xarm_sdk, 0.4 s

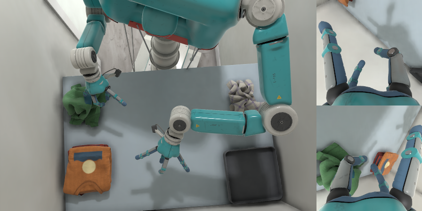R 389 -127 935, 47 34 -81, 88 -14 45, 15, tips 0 -15 122, 95 0 110, 0 14 121, -94 0 110. L 548 161 987, 78 -2 -62, -62 -14 -78, 34, tips 0 24 123, 92 0 112, 0 -24 123, -96 0 109. Base. Camera 463 119 1932, -12 -4 -99, -32 95 0
right.set_servo_cartesian([389.2, -127.4, 935.5, 151.1, -21.5, 92.6])
right.set_gripper_position(103)
right.move_thumb(0.0, -15.0, 122.3)
right.move_index(94.8, 0.0, 109.8)
right.move_middle(0.0, 13.6, 121.5)
right.move_ring(-94.4, 0.0, 109.6)
left.set_servo_cartesian([548.5, 160.8, 986.6, -128.6, -7.1, -86.2])
left.set_gripper_position(231)
left.move_thumb(0.0, 23.9, 123.2)
left.move_index(92.0, 0.0, 112.2)
left.move_middle(0.0, -23.9, 123.0)
left.move_ring(-95.9, 0.0, 108.9)
base.move(0.0, 0.0, 0.0)

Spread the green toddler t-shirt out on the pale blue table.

right.set_servo_cartesian([353.6, -145.6, 893.8, 161.9, -22.0, 80.0])
right.set_gripper_position(148)
right.move_thumb(0.0, -17.4, 123.7)
right.move_index(96.4, 0.0, 108.2)
right.move_middle(0.0, 18.2, 123.4)
right.move_ring(-95.9, 0.0, 108.2)
left.set_servo_cartesian([548.6, 160.8, 986.5, -128.6, -7.1, -86.2])
left.set_gripper_position(232)
left.move_index(95.9, 0.0, 108.3)
left.move_middle(0.0, -24.0, 123.0)
left.move_ring(-96.3, 0.0, 108.8)
